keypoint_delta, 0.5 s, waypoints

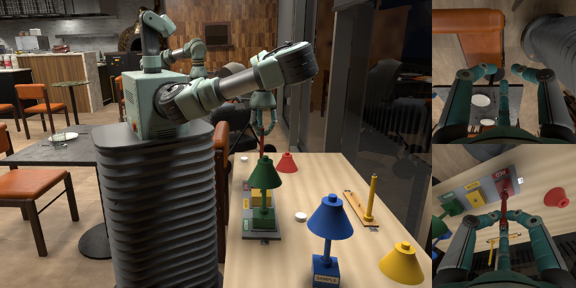R 158 320 1072, 0 100 0, 82 0 58, 8, tips 0 -12 146, 10 5 146, -11 7 146. L -93 270 1602, 0 100 0, 41 0 -91, 29, tips 0 23 146, 20 -11 146, -19 -11 146. Base. Camera 559, -1 32 95, 100 3 0

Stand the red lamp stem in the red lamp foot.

R494517503506500505492500497t500513494i486490490m516490490 L500500499499499504503499496t500500500i500500500m500500500 B500500500
